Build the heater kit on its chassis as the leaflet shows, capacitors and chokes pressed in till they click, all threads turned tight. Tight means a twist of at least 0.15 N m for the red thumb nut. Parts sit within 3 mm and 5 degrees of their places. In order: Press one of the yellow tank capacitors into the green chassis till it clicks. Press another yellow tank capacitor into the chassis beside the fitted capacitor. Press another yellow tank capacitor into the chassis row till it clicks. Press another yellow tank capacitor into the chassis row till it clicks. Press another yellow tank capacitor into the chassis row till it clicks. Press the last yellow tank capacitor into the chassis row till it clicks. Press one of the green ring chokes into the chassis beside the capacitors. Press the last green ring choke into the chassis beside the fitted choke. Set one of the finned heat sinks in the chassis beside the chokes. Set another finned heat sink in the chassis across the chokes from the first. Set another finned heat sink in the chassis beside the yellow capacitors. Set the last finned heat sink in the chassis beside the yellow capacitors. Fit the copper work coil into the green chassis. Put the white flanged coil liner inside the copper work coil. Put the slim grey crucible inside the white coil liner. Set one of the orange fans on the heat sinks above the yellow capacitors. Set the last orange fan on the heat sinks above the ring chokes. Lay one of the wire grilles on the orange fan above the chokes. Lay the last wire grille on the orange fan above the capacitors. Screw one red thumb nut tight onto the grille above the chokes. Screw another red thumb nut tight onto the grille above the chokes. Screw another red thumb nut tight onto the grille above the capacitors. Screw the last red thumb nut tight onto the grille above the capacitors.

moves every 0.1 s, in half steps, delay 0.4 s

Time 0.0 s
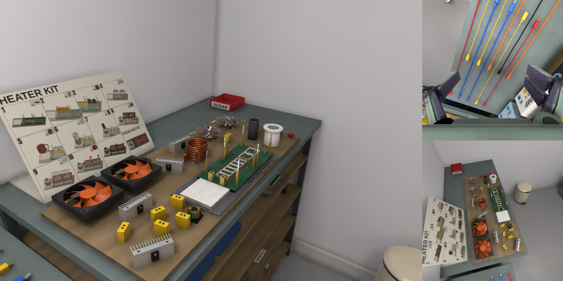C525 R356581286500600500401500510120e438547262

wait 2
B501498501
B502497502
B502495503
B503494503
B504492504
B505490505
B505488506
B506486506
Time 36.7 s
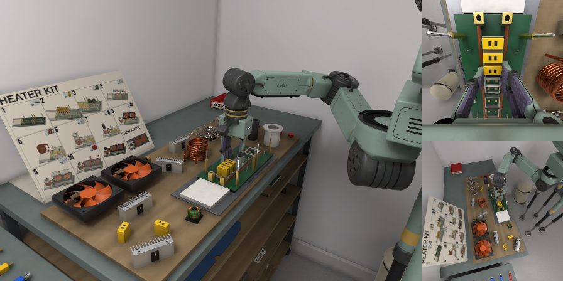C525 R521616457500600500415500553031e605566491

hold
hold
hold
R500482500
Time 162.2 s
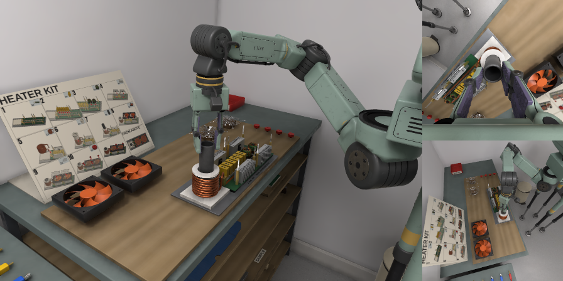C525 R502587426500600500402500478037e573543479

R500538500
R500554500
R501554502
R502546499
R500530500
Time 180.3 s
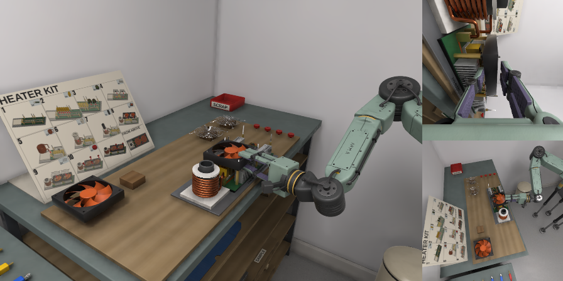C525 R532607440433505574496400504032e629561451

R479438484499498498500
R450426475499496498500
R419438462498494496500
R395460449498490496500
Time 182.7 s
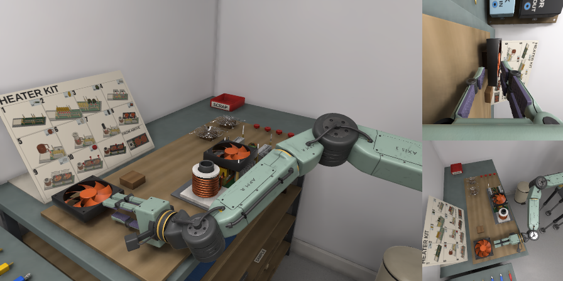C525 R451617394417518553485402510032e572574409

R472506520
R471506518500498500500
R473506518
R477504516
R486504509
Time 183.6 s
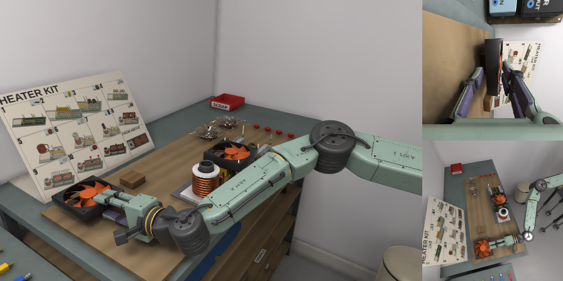C525 R443618400417518553485402510038e570578406

R500500500
hold
hold
hold
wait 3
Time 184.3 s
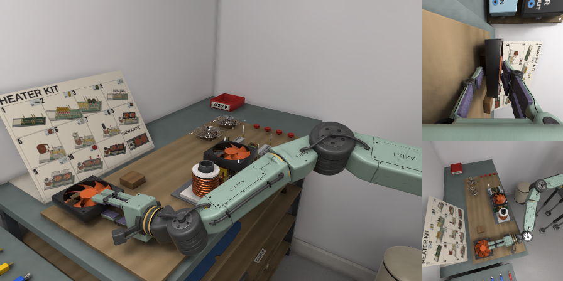C525 R443619400417518552485402509037e571578406

hold
hold
hold
hold
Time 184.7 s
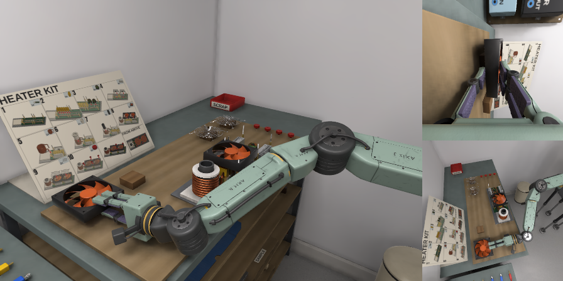C525 R443618400417517552485402509027e571578406

hold
hold
R500488500
R500470500
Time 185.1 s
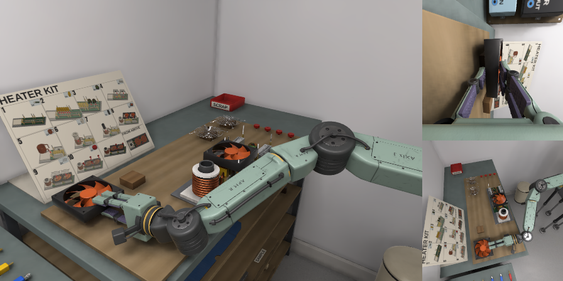C525 R443618400417517552485402509026e571578406

R504446503
R513432509
R537418526501500502500
R565416546504500503500
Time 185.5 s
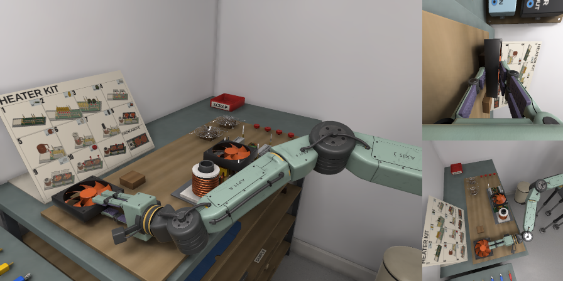C525 R443616400417518552485402509025e571577406

R587428560e570424575
R598442568502502504500e581428576
R604458572502502504500
R606468575502502504500
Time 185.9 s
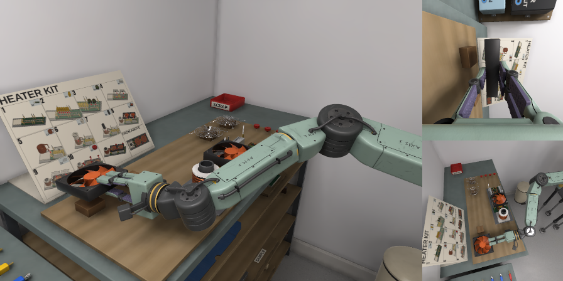C525 R450601404416517552485402509025e577566415

R609474578503500505500
R608480576
R611488577504502503500e614488565
R614490578504502503500e619502562
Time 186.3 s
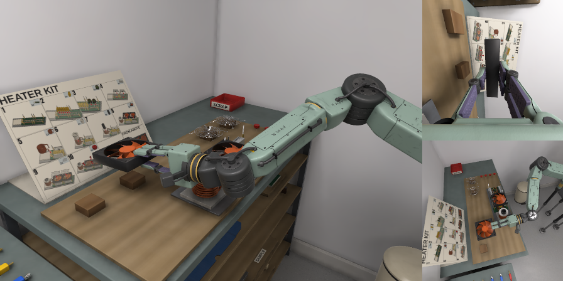C525 R471592419416515553487401508024e596552430

R609492578e622500550
R608494576502500504500e624490535
R611498577503500505500
R614502578
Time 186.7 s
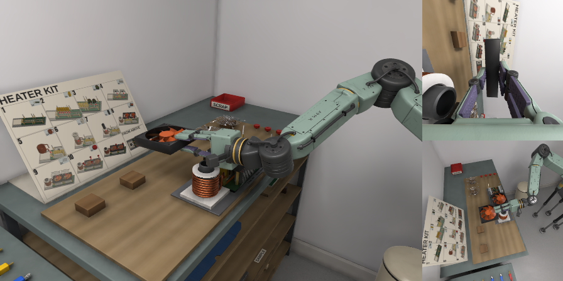C525 R494588434416513553489401506024e619548443

R612506579502502504500
R611508577502502504500
R610514575503500505500
R608520576
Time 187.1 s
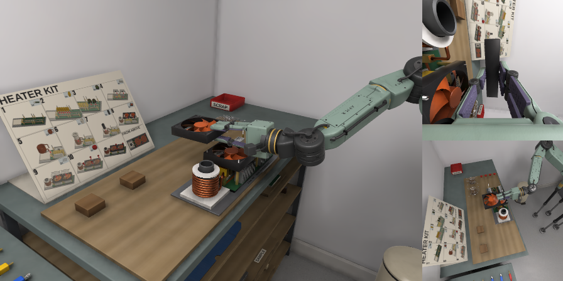C525 R516588449416510553491401505024e645547449

R594524565502500504500
R576526552e588544488
R551528535501502502500e558544496
R528526520e530534501
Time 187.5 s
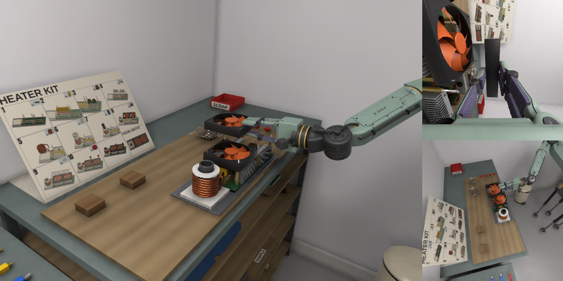C525 R539591465415508553493400504024e672549448

R508516507e506518504
Re501508502
hold
hold
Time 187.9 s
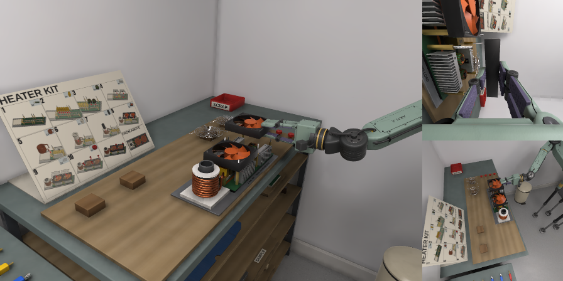C525 R550596473416507553494400504024e685557447

hold
R503506501501500502500
R504514500
R503518501
R500516500
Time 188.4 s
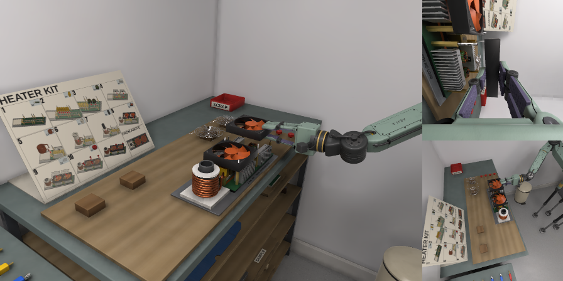C525 R550597473416507553494400504024e685558447

R500514500
R500512500
R500510500500500500500
hold
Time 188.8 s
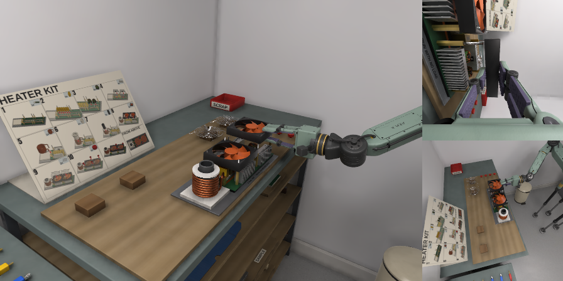C525 R551600473416506553495400503024e685561448

hold
hold
hold
R502510499
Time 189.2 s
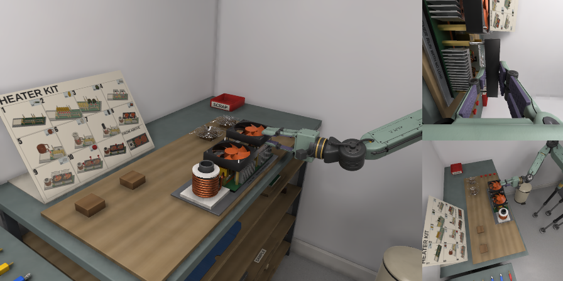C525 R551602473416506553495400503024e685563449

R502522499
R502530499
R501528497500500500500
R501518497
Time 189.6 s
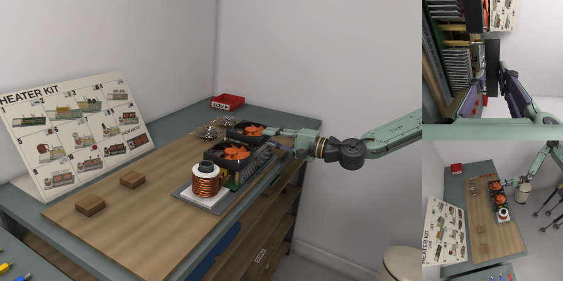C525 R551603473416506553495400503024e685563449

hold
hold
R503498501500500500510
R503496501500500500507
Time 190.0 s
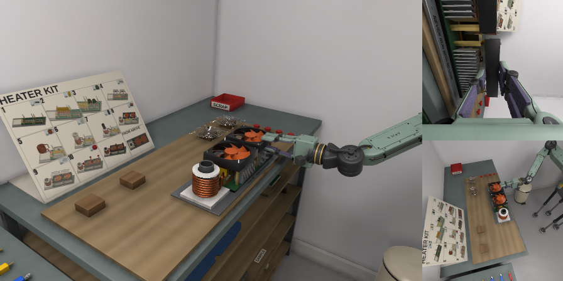C525 R550608473416506553495400503024e684568450

hold
hold
R500502500
hold
R500500500
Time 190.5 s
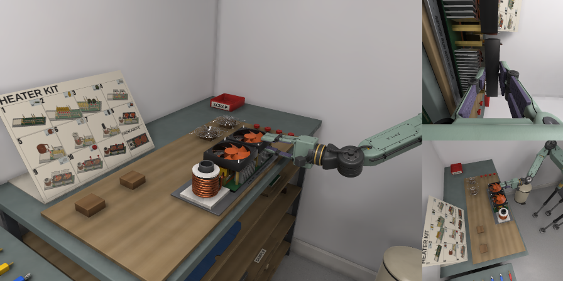C525 R551607473415505553495400502031e685567450

hold
hold
R512500492
R523500487
R532498480
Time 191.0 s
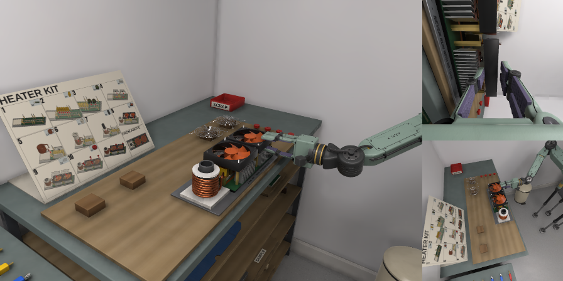C525 R551607473416505553495400503031e685567450

R532492480497500499500
R523476487491500500500
R511460499478502504500
R504452509452506510500
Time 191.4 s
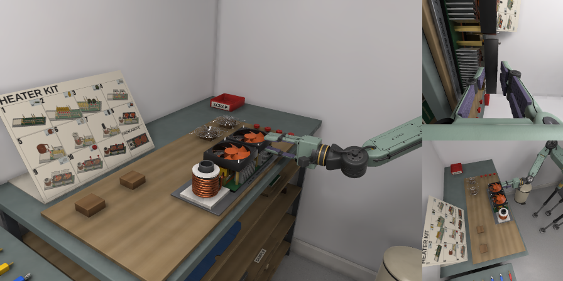C525 R555607471416506553495400503032e688567448

R502454513427510513500
R502460517412518516500e511446472
R502470517410524517500e512474483
R503478516410528517500e507494492
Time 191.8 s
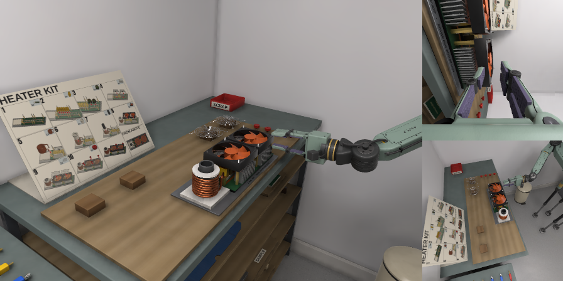C525 R558601470416512553498402520032e692558444

R503482516410532517500e500500500
R503484516411540514500e491516513
R504486518409548513500e479534526
R504490518410554511500e468534531
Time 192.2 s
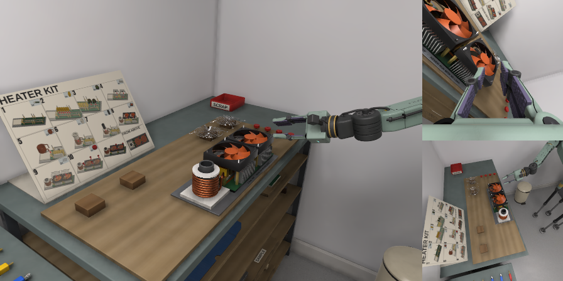C525 R558594474422536551516433572032e694551440

R505494515413558509500
R505494515417566507500
R503494516422570504500e445492520
R504494518426574503500e438500523
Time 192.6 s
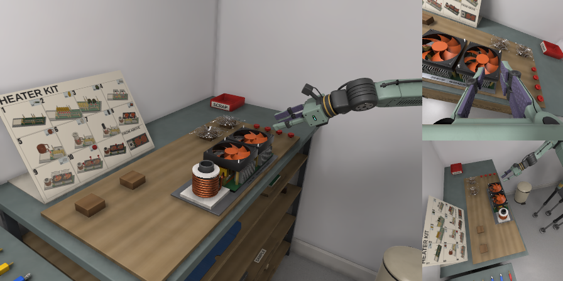C525 R559590477432559544547488588032e691556444

R504498518430578498500
R504502518436584496500e428490517
R504504518441586493500e426496516
R506510517448582490500
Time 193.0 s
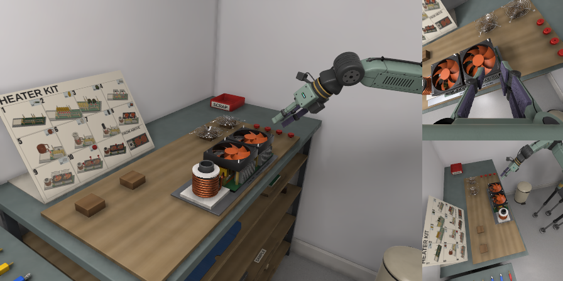C525 R560589481449579533581533549032e680555448

R505516515459576489500
R503520510472558489500
R503522505483538493500
R502518504492518497500
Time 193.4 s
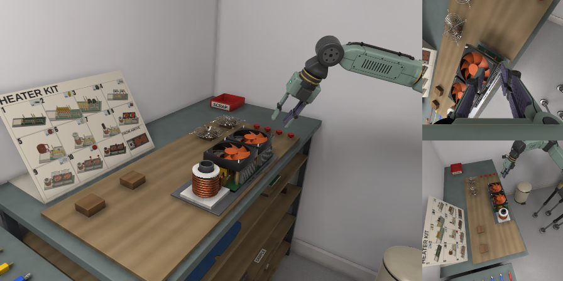C525 R561590484469593519591535480032e666554451

hold
hold
R501498502502500499500
hold
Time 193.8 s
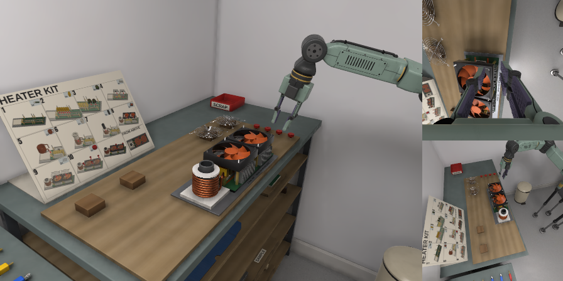C525 R562594486479597513582525448032e659554452

R500500500 B504500500
B513500500
B526500500
B539500500
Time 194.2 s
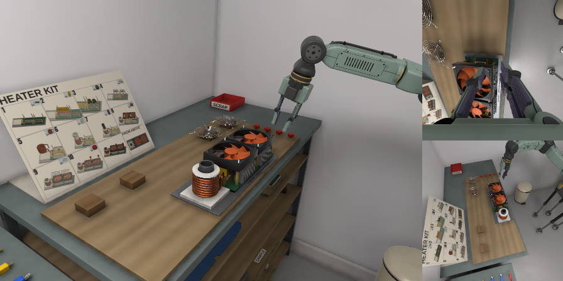C525 R562594486479597514582525448032e659554452

B550500500
B559500500
B565500500
B568500500
